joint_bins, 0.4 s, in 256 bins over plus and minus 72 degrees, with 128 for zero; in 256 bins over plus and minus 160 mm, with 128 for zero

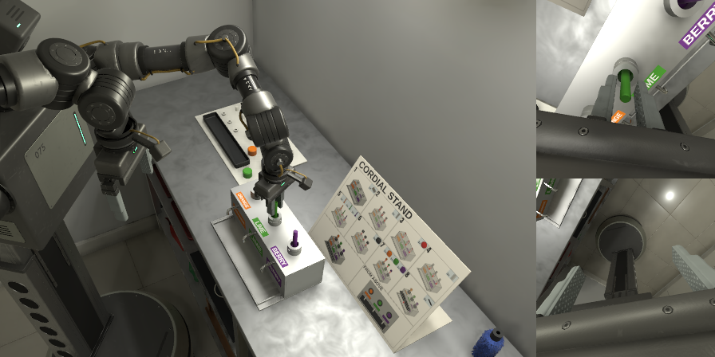R joints 162 17 -125 116 -49 57 -171, 380 -140 510, 0 0 -100, 0 -100 0, 110. L joints 102 14 -115 80 -70 15 128, 590 152 182, 0 0 -100, -47 -88 0, 24. Torso joints 845. Base. Camera 752 -681 1171, -15 68 -72, 98 21 0

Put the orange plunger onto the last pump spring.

128 128 128 129 128 128 128 255 134 129 130 130 124 132 128 55 129 128 128 128
